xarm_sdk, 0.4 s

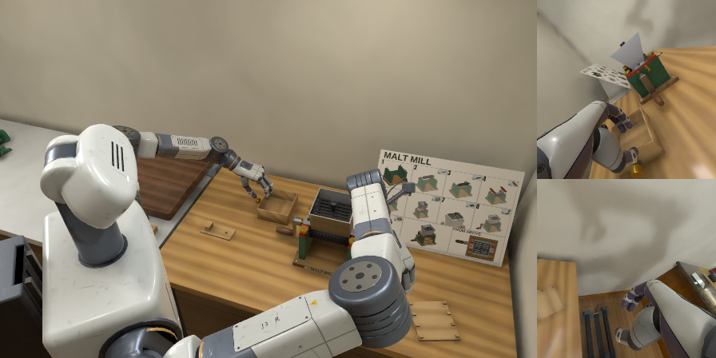R 586 -119 1026, 0 0 -100, 6 -100 0, 35, tips 15 22 125, 24 72 125, 6 72 126, -10 41 66, -21 39 60. L 514 490 818, 23 -20 -95, -72 62 -31, 32, tips 15 -23 124, 24 -70 125, 7 -70 125, -10 -40 66, -21 -39 60. Base. Camera 139 -543 1780, 29 72 -63, 92 -39 -3
right.set_servo_cartesian([585.9, -119.4, 1025.8, -180.0, -0.2, 3.5])
right.set_gripper_position(311)
right.move_thumb(15.0, 21.7, 124.8)
right.move_index(23.6, 71.8, 125.4)
right.move_middle(6.4, 71.9, 125.5)
right.move_ring(-9.9, 40.5, 66.3)
right.move_little(-21.1, 38.7, 59.9)
left.set_servo_cartesian([514.5, 490.3, 817.8, -162.0, 0.1, -131.0])
left.set_gripper_position(285)
left.move_thumb(15.4, -22.9, 123.7)
left.move_index(24.3, -70.0, 125.2)
left.move_middle(6.5, -70.2, 124.8)
left.move_ring(-10.0, -40.1, 66.0)
left.move_little(-21.2, -39.3, 59.6)
base.move(0.0, 0.0, 0.0)

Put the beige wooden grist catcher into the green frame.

right.set_servo_cartesian([585.8, -119.7, 1025.8, -180.0, -0.2, 3.5])
right.set_gripper_position(310)
right.move_thumb(15.1, 21.5, 124.8)
right.move_index(23.6, 72.0, 125.6)
right.move_middle(6.4, 72.3, 125.5)
right.move_ring(-9.9, 40.6, 65.8)
right.move_little(-21.2, 39.1, 59.5)
left.set_servo_cartesian([513.5, 493.5, 809.9, -161.9, 0.2, -132.6])
left.set_gripper_position(274)
left.move_thumb(15.4, -24.4, 123.7)
left.move_index(23.7, -68.5, 125.1)
left.move_middle(6.5, -68.7, 124.8)
left.move_ring(-10.1, -40.0, 66.0)
left.move_little(-20.9, -39.4, 59.7)
base.move(0.1, 0.0, 0.0)
